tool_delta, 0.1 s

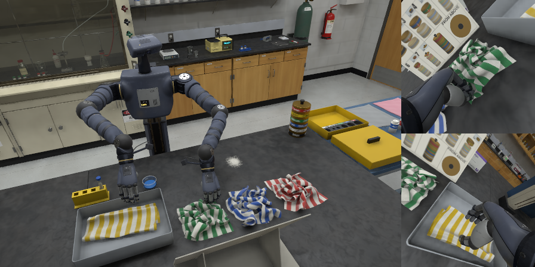R -311 767 785, 0 100 1, 21 1 -98, 43, tips 15 18 124, 21 76 125, 4 76 125, -13 77 122, -27 79 109. L -14 883 846, 0 100 0, -13 0 99, 0, tips 14 -40 125, 22 -48 125, 4 -50 125, -13 -47 122, -28 -49 109. Base. Camera 899, -3 52 85, 100 5 0

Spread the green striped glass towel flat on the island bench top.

R500500500500500500501t500500500i500500500m500500500r500500500l500500500 L509517492500500507500t504475490i497513494m500506497r500500500l500500500 B500500500
